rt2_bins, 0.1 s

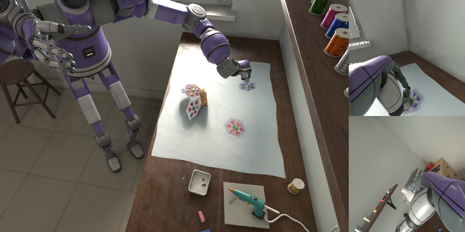R 474 -99 1308, 62 78 -10, 78 -62 2, 96, tips 15 -12 123, 21 106 124, 4 106 125, -13 107 122. L 464 608 844, 27 43 -86, 59 -78 -21, 0, tips 18 -36 106, 19 -54 108, 7 -44 67, -10 -41 60. Camera 956 -173 1590, -52 36 -78, 57 82 -1

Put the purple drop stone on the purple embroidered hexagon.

0 128 128 128 128 128 128 0 128 128 128 128 128 128 128 128 128 128 128 128 123 134 125 128 128 129 254 128 128 128 128 128 128 128 128 128 128 128 128
